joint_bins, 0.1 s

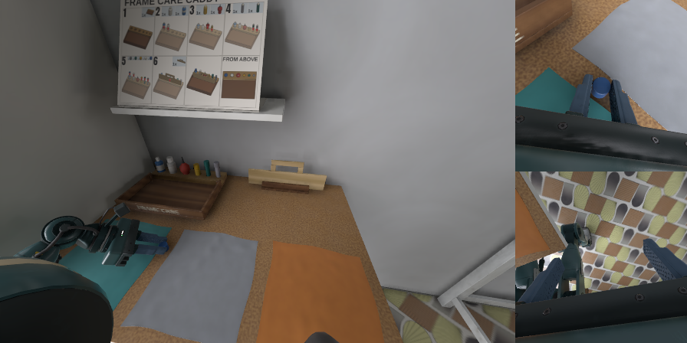R joints 97 96 -75 138 -73 105 -136, 255 -352 180, 0 1 -100, 0 -100 -1, 110. L joints -39 42 43 116 -82 73 -63, 315 388 20, 49 -59 -65, -77 -64 -1, 25. Torso joints 326. Base. Head 18 33. Camera 114 28 474, 80 26 -55, 31 -95 0

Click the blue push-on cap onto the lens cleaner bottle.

128 128 128 128 128 128 128 255 128 128 128 128 128 128 128 0 128 128 128 128 128 128
